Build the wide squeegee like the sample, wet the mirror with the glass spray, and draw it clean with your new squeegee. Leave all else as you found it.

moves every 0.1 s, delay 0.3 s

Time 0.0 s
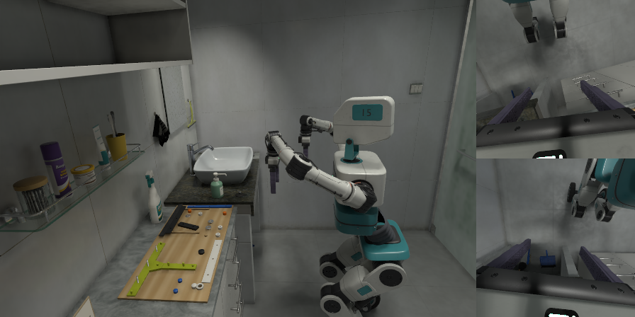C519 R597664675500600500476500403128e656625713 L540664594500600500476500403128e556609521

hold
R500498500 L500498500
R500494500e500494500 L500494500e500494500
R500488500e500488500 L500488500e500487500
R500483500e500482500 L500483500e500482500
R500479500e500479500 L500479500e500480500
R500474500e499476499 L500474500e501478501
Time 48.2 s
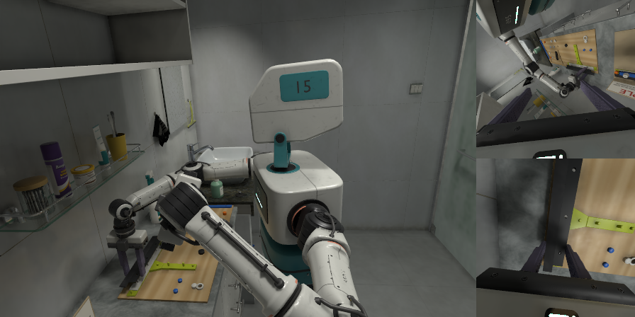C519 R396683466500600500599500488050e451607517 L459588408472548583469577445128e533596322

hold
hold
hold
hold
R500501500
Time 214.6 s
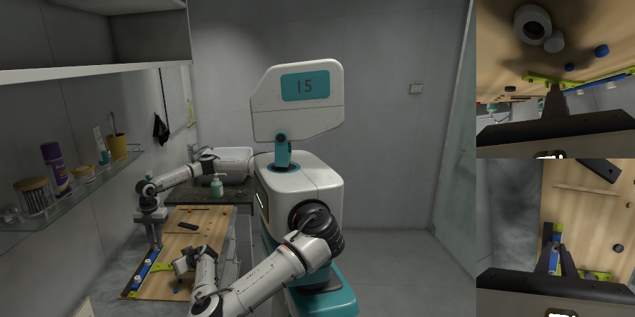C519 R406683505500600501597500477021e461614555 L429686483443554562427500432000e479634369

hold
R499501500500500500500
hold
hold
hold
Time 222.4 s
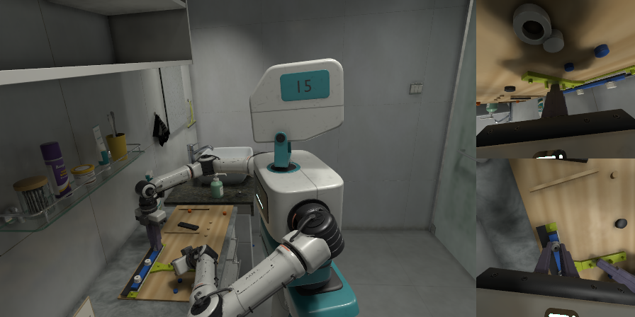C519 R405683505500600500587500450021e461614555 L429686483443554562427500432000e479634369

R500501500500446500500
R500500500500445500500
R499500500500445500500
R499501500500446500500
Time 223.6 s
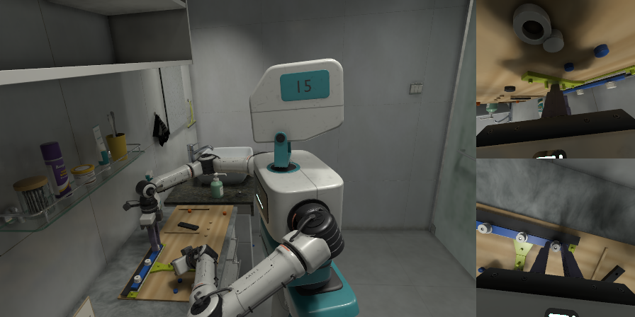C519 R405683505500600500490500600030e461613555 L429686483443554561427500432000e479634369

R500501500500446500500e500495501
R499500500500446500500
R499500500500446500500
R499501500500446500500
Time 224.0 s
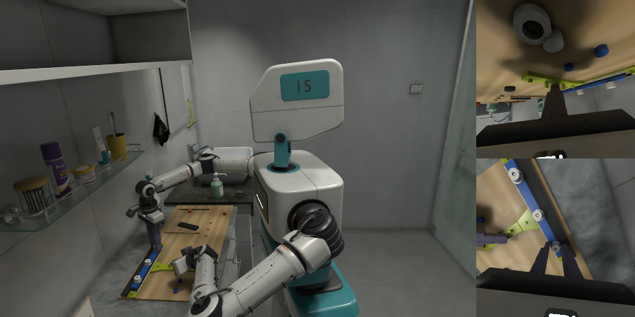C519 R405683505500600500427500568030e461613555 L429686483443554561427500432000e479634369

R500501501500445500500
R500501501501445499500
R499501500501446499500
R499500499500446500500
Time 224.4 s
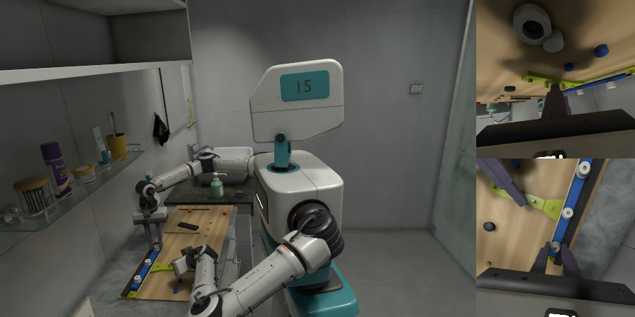C519 R405683505500600500401500484030e461611555 L429686483443554561427500432000e479634369

R500500500500445500500
R500500501500445500500
R499501500500446499500
R499501500500446499500
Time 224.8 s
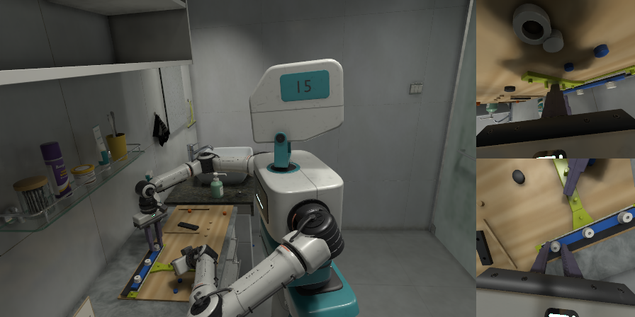C519 R405683505500600500445500417030e461611555 L429686483443554561427500432000e479634369

R499501500500449500485
R500500500500467500500
R500500500500491500500
R499501500500520500500
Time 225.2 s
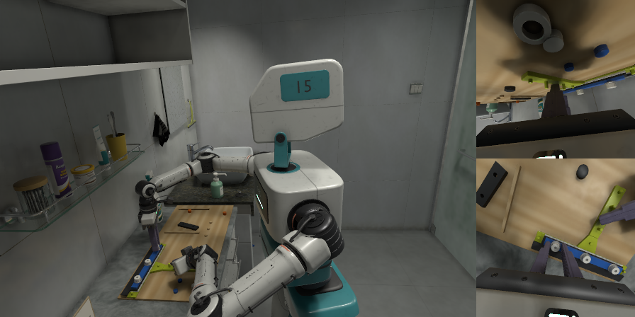C519 R405683505500600500523500403030e461611555 L429686483443554561427500432000e479634369

R499501500500543500500e499497499
R499501500500553500500
R499501500500555500492
R499501500500555500500
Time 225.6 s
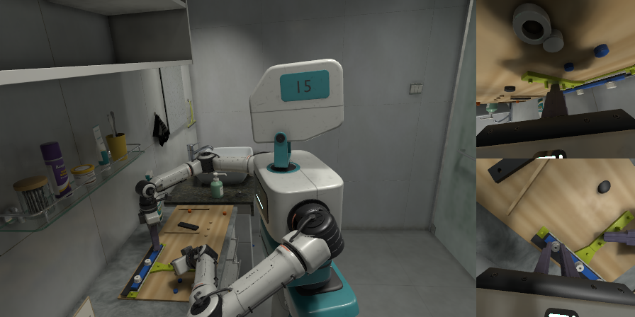C519 R405683505500600500538500408021e461611555 L429686483443554561427500432000e479634369

R499501500500554500500
R499501500500554500500
R499501500500555500500
R499501500500555500500
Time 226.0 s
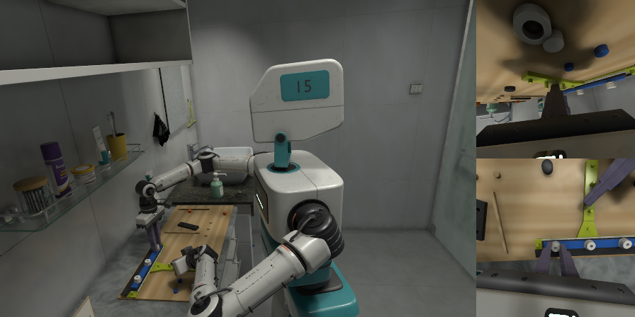C519 R405683505500600500460500408021e461611555 L429686483443554561427500432000e479634369

R499501500500555500500
R499501500500555500500
R499501500500555500500
R499501500500555500500
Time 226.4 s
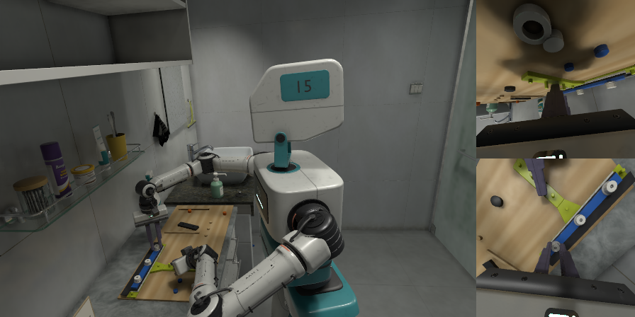C519 R405683505500600500410500457021e461611555 L429686483443554561427500432000e479634369

R499501500500555500500e499498499
R499501500500554500500
R499501500500554501500
R499501500500555501500
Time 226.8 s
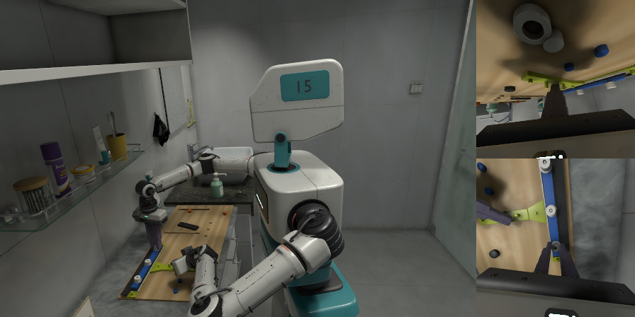C519 R405683505500600500407500538021e461612555 L429686483443554561427500432000e479634369

R499501500500555500500
R499501500500555500500
R499501500500555500500
R499501500500555500500
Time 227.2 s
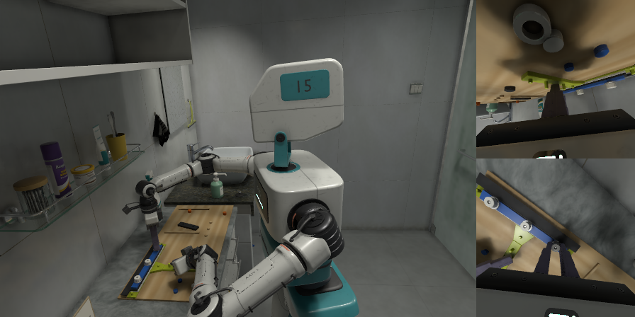C519 R405683505500600500474500597021e461612556 L429686483443554561427500432000e479634369

R499501500500555500500
R499501500500555500500
R499501500500554500500e500499500
R499501500500554500500
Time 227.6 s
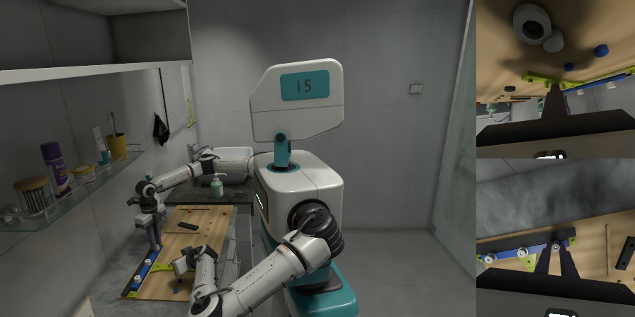C519 R405683505500600500553500585021e461613555 L429686483443554561427500432000e479634369

R499501500500555500500
R499501500500555500500
R499501500500551500500
R499501500500532500500
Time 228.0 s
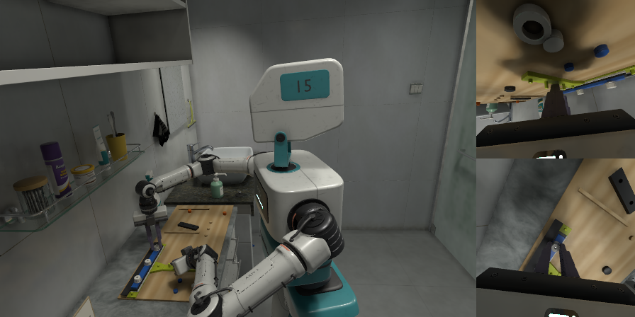C519 R405683505500600500598500519021e461614555 L429686483443554561427500432000e479634369

hold
R499501500500502500500
hold
hold
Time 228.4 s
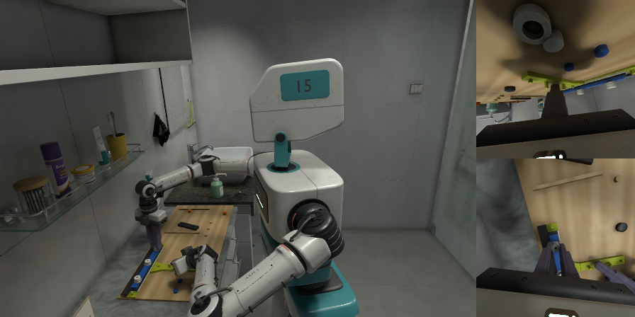C519 R405683505500600500588500453021e461615555 L429686483443554561427500432000e479634369

R499501500500499500510
R499501500500494500509
R499501500500476500500
R499501500500457500500
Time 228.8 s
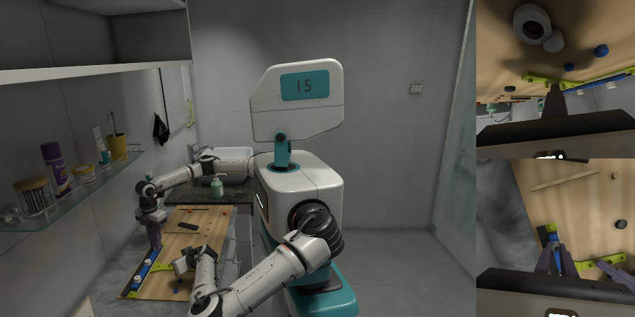C519 R405683505500600500587500451021e461615555 L429686483443554561427500432000e479634369

R499501500500447500500
R500500500500445500500
R500500500500446500500
R499501500500446500500
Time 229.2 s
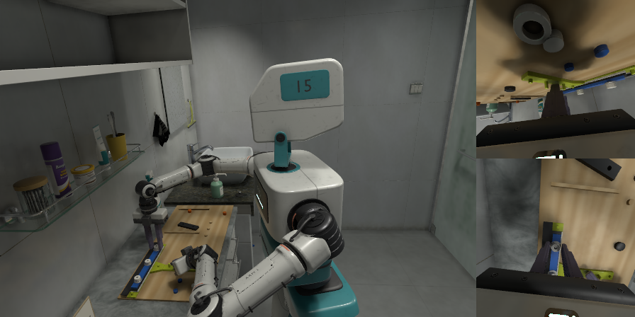C519 R405684505500600500600500494030e461614555 L429686483443554561427500432000e479634369

R499501500500446500500
R500500500500446500500e500496501
R500500500500445500500
R499501501500445500500
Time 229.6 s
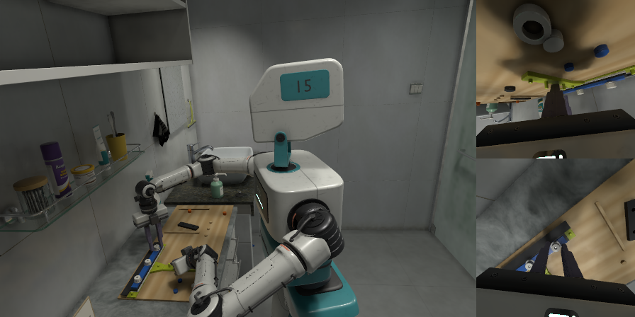C519 R405684505500600500573500569030e461614555 L429686483443554561427500432000e479634369

R499501501500446500500
R499500500500446500500
R499500500500446500500
R499501500500446499500
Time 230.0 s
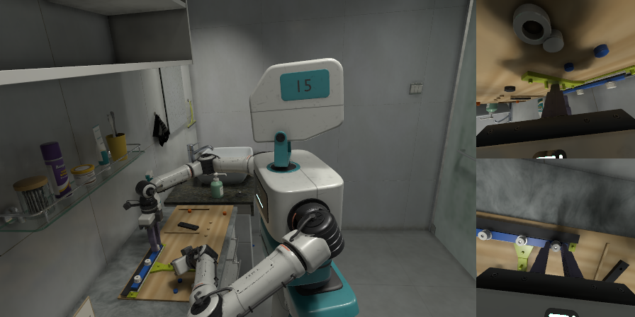C519 R405684505500600500499500600030e461613555 L429686483443554561427500432000e479634369

R500501500501446499500
R500500500500445500500
R500500500500445500500
R499501500500446500500
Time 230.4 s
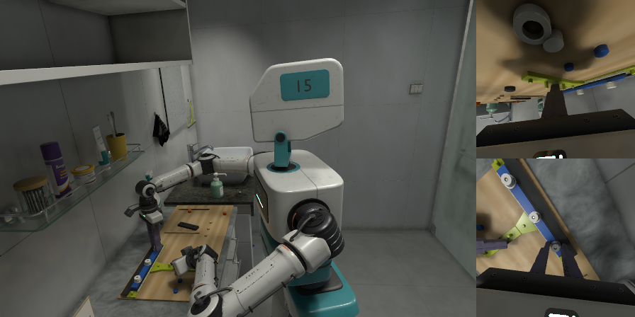C519 R405683505500600500427500568030e461612555 L429686483443554561427500432000e479634369

R499501500500446500500
R499501500500446499500
R500501500500446499500e499496499
R500501500500446500500
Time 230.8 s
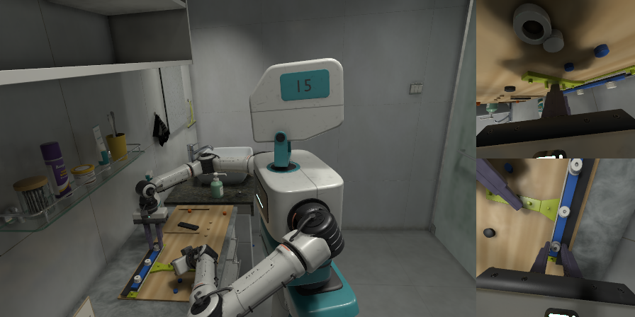C519 R405683505500600500400500493030e461612555 L429686483443554561427500432000e479634369

R499500500500445500500
R499500501500445500500
R499500500500446500500
R500500500501446500500
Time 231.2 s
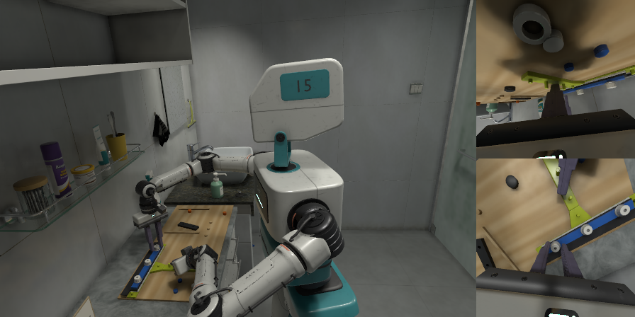C519 R405683505500600500436500423030e461611555 L429686483443554561427500432000e479634369

R500501500501446500500
R499501500500449500486
R499501501500467499500
R499501501500491499500
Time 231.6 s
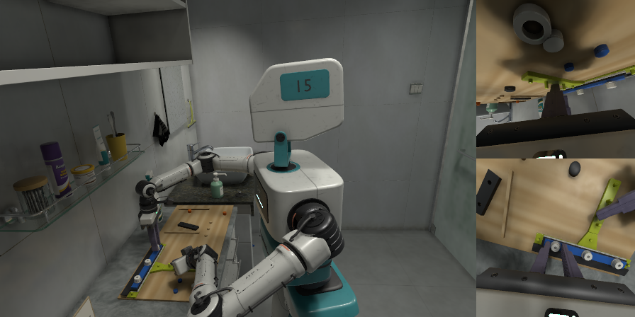C519 R406683505500600500513500401030e461611555 L429686483443554561427500432000e479634369

R500500500500520500500
R499500500500543501500
R499500500500553500500
R499500500500555500492e499498499
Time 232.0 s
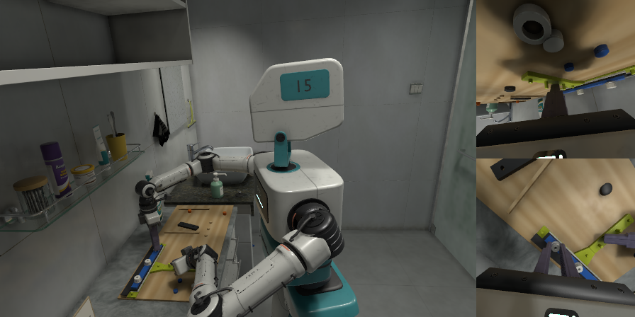C519 R405683505500600500545500411021e461611555 L429686483443554561427500432000e479634369

R499500500500555500500
R499500500500555500500
R499500500500555500500
R499500500500555500500
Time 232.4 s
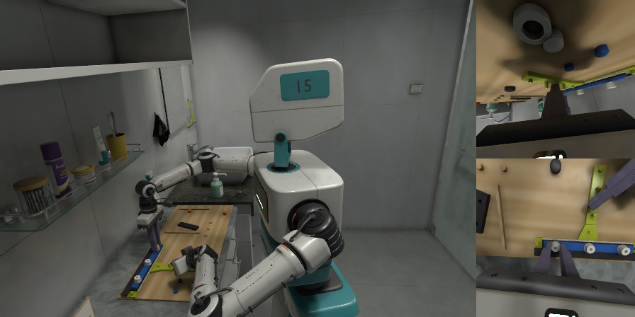C519 R405683505500600500469500405021e461611555 L429686483443554562427500432000e479634369

R499500500500554500500
R499500500500554500500
R499500500500555500500
R499500500500555501500
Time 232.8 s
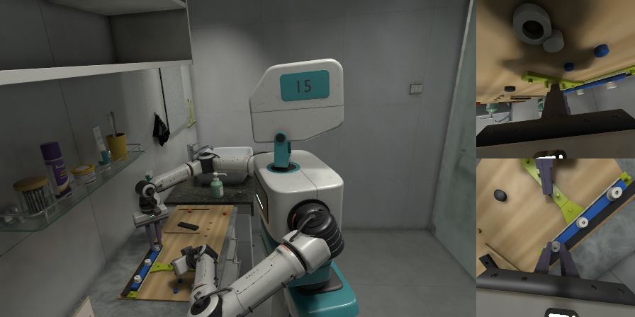C519 R405683505500600500409500458021e461611555 L429686483443554561427500432000e479634369

R499500500500555501500e500497501
R499500500500555500500
R499500500500555500500
R499500500500554500500
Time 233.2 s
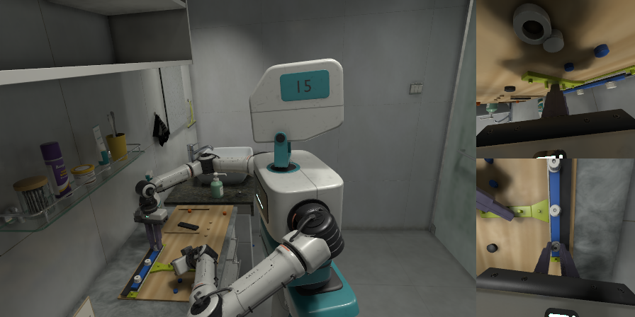C519 R405683505500600500407500538021e461612555 L429686483443554561427500432000e479634369

R499500500500554500500
R499500500500555500500
R499500500500555500500
R499500500500555500500
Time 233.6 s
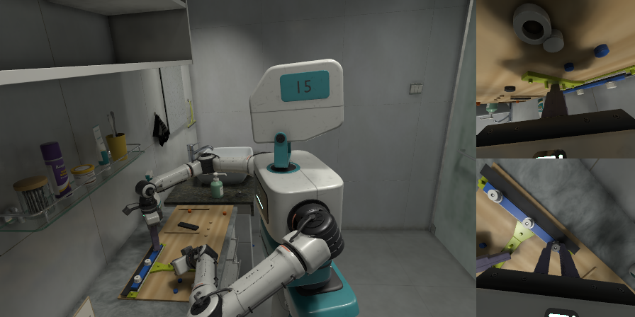C519 R405684505500600500464500593021e461612555 L429686483443554561427500432000e479634369

R499500500500555500500
R499500500500555500500
R499500500500555500500
R499500500500555500500
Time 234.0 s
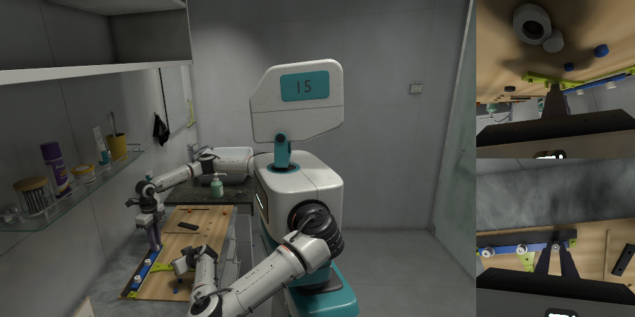C519 R405684505500600500545500589021e461613555 L429686483443554561427500432000e479634369

R499500500500554500500
R499500500500554500500e499498499
R499500500500555500500
R499500500500551500500
